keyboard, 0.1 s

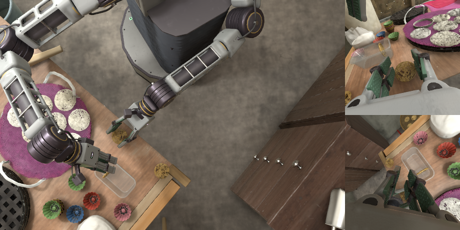R -207 891 -66, 43 86 -28, -89 45 -1, 22. L -196 1007 28, -69 44 -58, -65 -1 76, 53. Camera 1061, 0 99 10, 100 0 0

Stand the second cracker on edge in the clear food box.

R> d2 r1 w2 i1 q3 l2 L> d6 r10 s2 k1 q1 j4 x2
